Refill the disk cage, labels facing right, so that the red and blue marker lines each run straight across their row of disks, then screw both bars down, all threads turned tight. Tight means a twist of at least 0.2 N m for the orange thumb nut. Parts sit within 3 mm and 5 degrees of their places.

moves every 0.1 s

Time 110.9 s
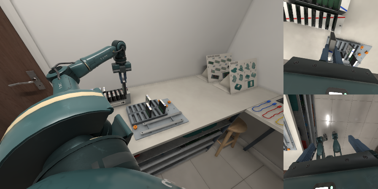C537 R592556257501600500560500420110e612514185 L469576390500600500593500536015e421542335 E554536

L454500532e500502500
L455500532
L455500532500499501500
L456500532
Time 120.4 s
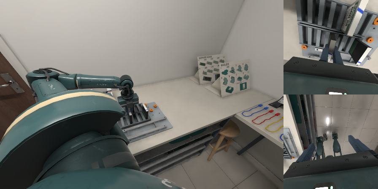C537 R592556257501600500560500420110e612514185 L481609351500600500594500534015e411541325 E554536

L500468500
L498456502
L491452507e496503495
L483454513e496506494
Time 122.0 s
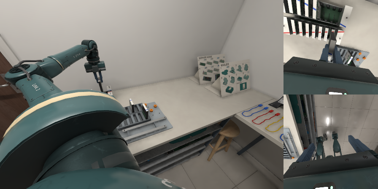C537 R592556257501600500560500420110e612514185 L427576392500600499593500536015e407535320 E554536

L458500534501499501500e516504521
L458501534
L463505529
L470511524
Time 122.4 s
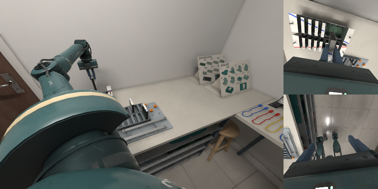C537 R592556257501600500560500420110e612514185 L410578405501600499593500537015e415536330 E554536

L482515515
L492515507
L497509503
hold
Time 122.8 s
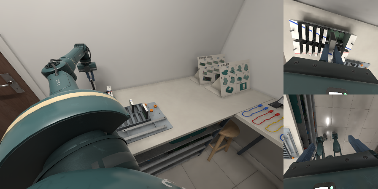C537 R592556257501600500560500420110e612514185 L406583408500600500593500537015e420537334 E554536

hold
hold
L501506500
L501514500
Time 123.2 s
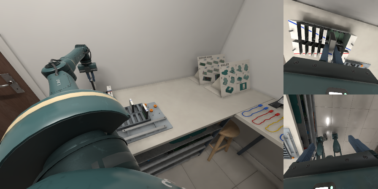C537 R592556257501600500560500420110e612514185 L406585408500600500593500537015e420537334 E554536

L500526500
L500534500
L500535500
L500530500
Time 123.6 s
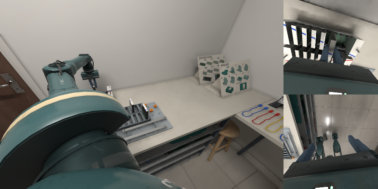C537 R592556257501600500560500420110e612514185 L406599408500600500593500537015e419538334 E554536

L500528500
L500527500
L500521500
L500515500
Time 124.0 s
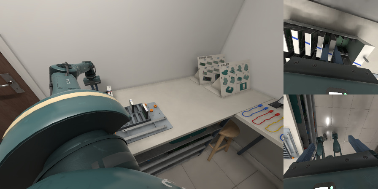C537 R592556257501600500560500420110e612514185 L406610408500600500593500537015e421540336 E554536

L500507500
hold
L500501500500500500500
hold
L501502500500500500510
L501502500500500500509
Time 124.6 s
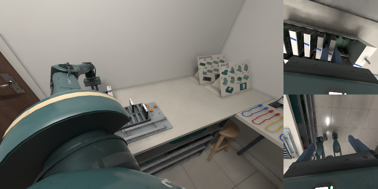C537 R592556257501600500560500420110e612514185 L406611408500600500593500537015e422540336 E554536

hold
hold
L499498499
L499492500
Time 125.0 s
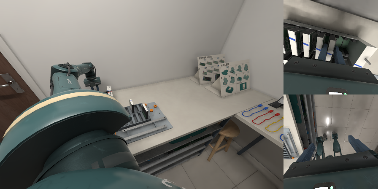C537 R592556257501600500560500420110e612514185 L406611408500600500593500537024e421540336 E554536

L501483500
L504473498
L508466496e487496489
L521472489
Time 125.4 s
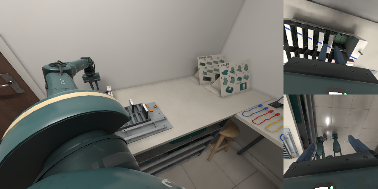C537 R592556257501600500560500420110e612514185 L407603408500600500593500537024e418538333 E554536

L535483483
L544492478
L548498476
L550501475e491500490
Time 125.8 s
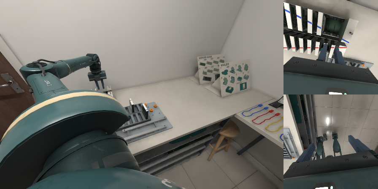C537 R592556257501600500560500420110e612514185 L425595399499600501593501537024e410535325 E554536

L551501475499501499500
L550501476
L551501476
L551501475
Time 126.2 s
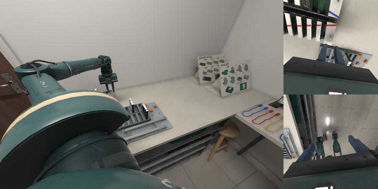C537 R592556257501600500560500420110e612514185 L447596388499600500593500536024e409535323 E554536

L550501476
L549501476
L549502476e511505513
L549503476e514508516
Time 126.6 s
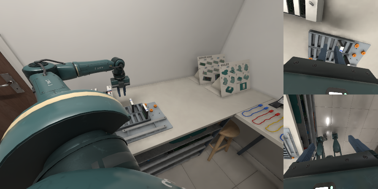C537 R592556257501600500560500420110e612514185 L466596379500600500593500536024e413536327 E554536

L549505476500501500500
L549507476
L548508476
L547509477
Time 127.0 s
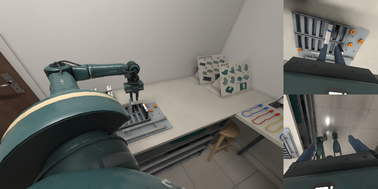C537 R592556257501600500560500420110e612514185 L490599367499600500594500535024e422539336 E554536

L544509479
L533507484
L520504490
L510502495
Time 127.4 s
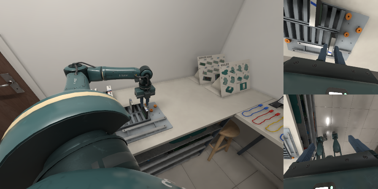C537 R592556257501600500560500420110e612514185 L504602360499600500594501535024e431542343 E554536

hold
hold
hold
L499504500500501499500e499494500
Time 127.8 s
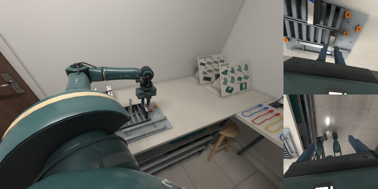C537 R592556257501600500560500420110e612514185 L506602360500600500594500535024e432542343 E554536

L499509499
L499514499
L500518500
L500515501
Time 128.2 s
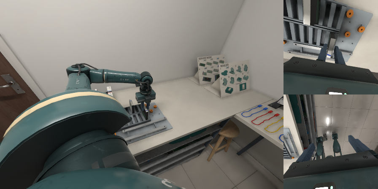C537 R592557257501600500560500420110e612515185 L505609360500600500594500535024e432543343 E554536

L500511500
L500506500
hold
L500500500
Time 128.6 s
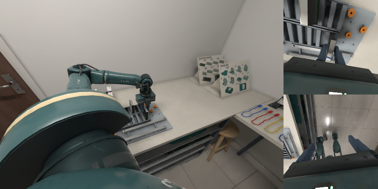C537 R592557257501600500560500420110e612515185 L506612360501600500594499535024e433543343 E554536

L500499500500500500477
hold
hold
hold
L500499500
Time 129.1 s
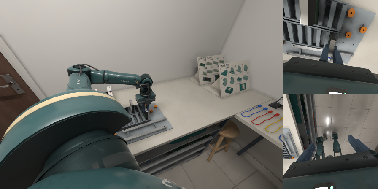C537 R592557257501600500560500420110e612515185 L506612360500600500594500535015e433543343 E554536

L500492500
L500481500
L500466500
L500453500
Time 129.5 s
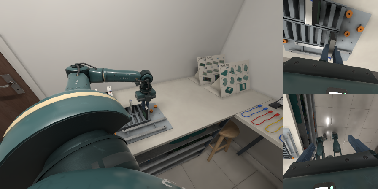C537 R592557257501600500560500420110e612515185 L505604360501600500594499535015e432542343 E554536

L500447500
L499449500
L492459505
L483470511
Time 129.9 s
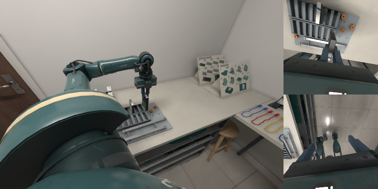C537 R592557257500600500560500420110e612515185 L504583361500600500594499534015e431540343 E554536

L470482520
L459491527
L454497530
L454499530500499500500
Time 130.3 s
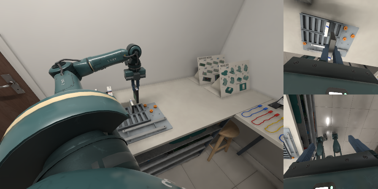C537 R592557257501600500560500420110e612515185 L488578371501600500594499534015e422538336 E554536

L453500531
L453500530e486499488
L453500530e490501491
L453500530e493500493
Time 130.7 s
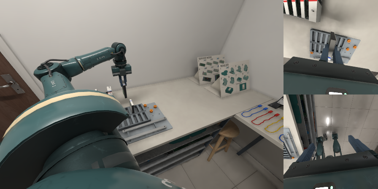C537 R592557257501600500560500420110e612515185 L468578384501600499594499535015e416537331 E554536

L453500531e496499496
L454499531501499501500
L454499530
L454500530
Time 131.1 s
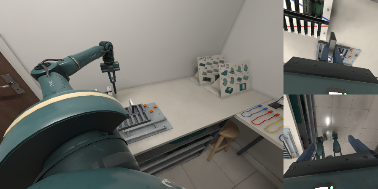C537 R592557257501600500560500420110e612515185 L447578397500600500593500536015e415537330 E554536

L454500531
L455500531
L459504528
L466509523500499500500
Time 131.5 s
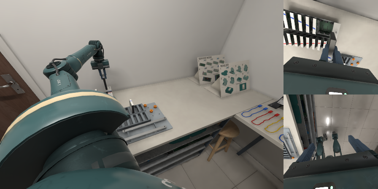C537 R592557257501600500560500420110e612515185 L427579410501600500593500536015e422538336 E554536

L479514515
L492516507
L498510502
hold
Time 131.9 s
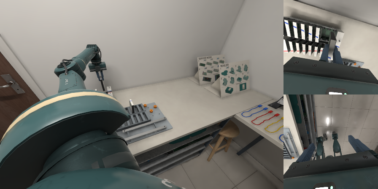C537 R592557257501600500560500420110e612515185 L421585414501600499593500537015e426539339 E554536

hold
hold
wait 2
L502499500
hold
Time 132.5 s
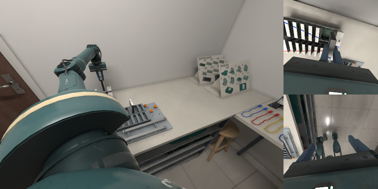C537 R592557257501600500560500420110e612515185 L421585414501600499593500537015e426539340 E554536

hold
hold
L500506500
L499514500501500501500
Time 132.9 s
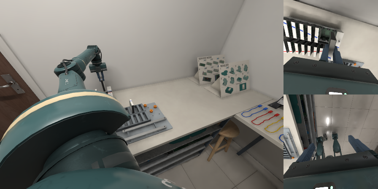C537 R592557257501600500560500420110e612515185 L422586414501600500593499537015e426539340 E554536

L498524499
L498532499
L499533500
L500530500
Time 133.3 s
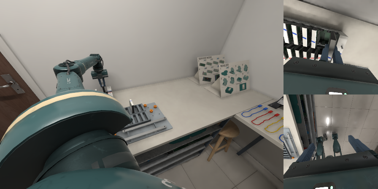C537 R592557257501600500560500420110e612515185 L421601414500600500593500537015e425540338 E554536

L500528500
L500526500
L500521500
L500515500
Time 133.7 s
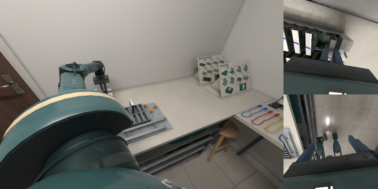C537 R592557257501600500560500420110e612515185 L421611414500600500593500537015e427541340 E554536

L500508500
hold
L500500500500501501500
hold
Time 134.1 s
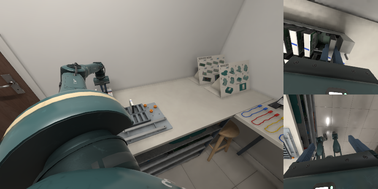C537 R592557257501600500560500420110e612515185 L421613414500600500593500537015e427542340 E554536

hold
L499501500500500500510
L499501500500500500509
hold
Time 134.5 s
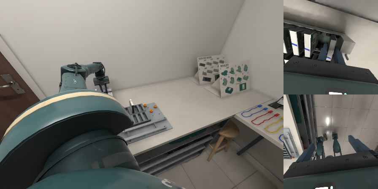C537 R592557257501600500560500420110e612515185 L421613414500600500593500537025e427542340 E554536

hold
L500498500
L500492500
L501483500500501500500
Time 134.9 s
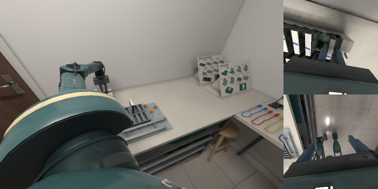C537 R592557257501600500560500420110e612515185 L421611414500600500593500537024e427542340 E554536

L503473498500504500500
L507467495500510500500
L515473490500522500500
L522484485500534500500e482494487
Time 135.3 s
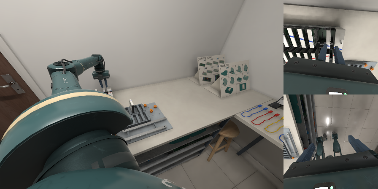C537 R592557257501600500560500420110e612515185 L426599411499600501599501513024e422538336 E554536

L527493482499541500500e485497487
L529498481499543500500e488496489
L530500481500544500500e489498490
L530500480500544499500e491497491
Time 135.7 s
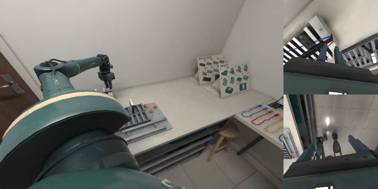C537 R592557257501600500560500420110e612515185 L437597404499600501590501457024e416536331 E554536

L530500480499545499500e494497494
L529500480499545500500e496498496
L529501481499544500500e497498496
L529501481500544500500e498500498
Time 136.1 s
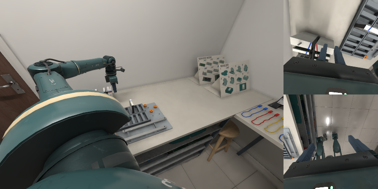C537 R592557257501600500560500420110e612515185 L451597394500600500536500407024e414535329 E554536

L530502481500544500500
L530503480499545500500
L530504480499545500500
L530505481499544500500
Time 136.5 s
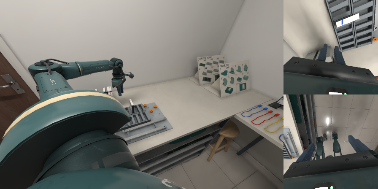C537 R592557257501600500560500420110e612515185 L464599386500600500470500405024e414535329 E554536

L529506481499544500500
L529507481500544500500
L529508481500543499500
L527508482499540499500
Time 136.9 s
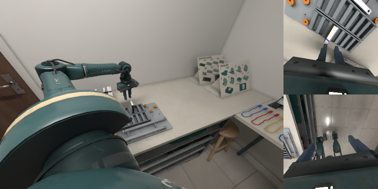C537 R592557257501600500560500420110e612515185 L475602378500600500422500437024e417536332 E554536

L520506487500531500500
L513504492500520500500
L506502496500510500500
hold
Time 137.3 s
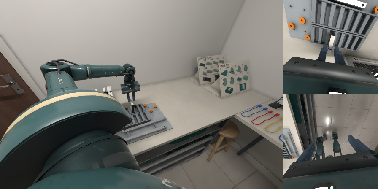C537 R592557257501600500560500420110e612515185 L482603374500600500406500466024e419537334 E554536

hold
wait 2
L499501500
L498501500
hold
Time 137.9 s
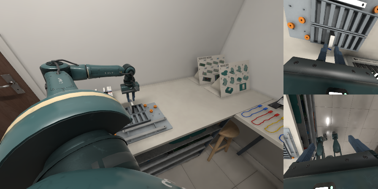C537 R592557257501600500560500420110e612515185 L481604374500600500406500466024e419537333 E554536

hold
hold
L501504500
L501509500500499500500
L501514500
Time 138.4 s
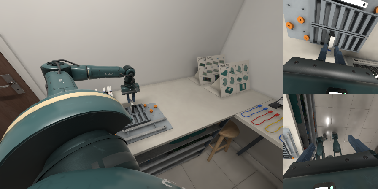C537 R592557257501600500560500420110e612515185 L481606374500600500406500465024e419537334 E554536

L501517500
L500516500
L500512500500500500477
L500505500
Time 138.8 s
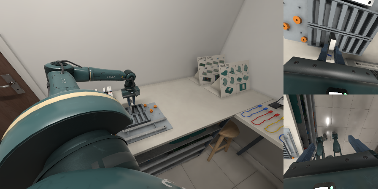C537 R592557257501600500560500420110e612515185 L482612374500600500406500465017e420537335 E554536

hold
hold
L500499500
L500492500e497503499
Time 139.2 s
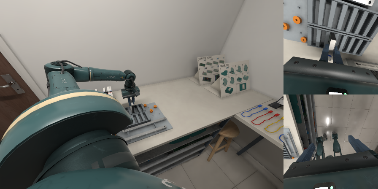C537 R592557257501600500560500420110e612515185 L481612374500600500406500465015e420537335 E554536

L500482500
L500467500500499500500
L497454501500496500500
L491449505500488500500
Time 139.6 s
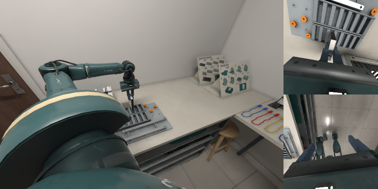C537 R592557257501600500560500420110e612515185 L481596375500600500408500461015e418537333 E554536

L484451509500479500500
L476460513500468500500
L470471516500460500500
L468481518500456500500e493500493
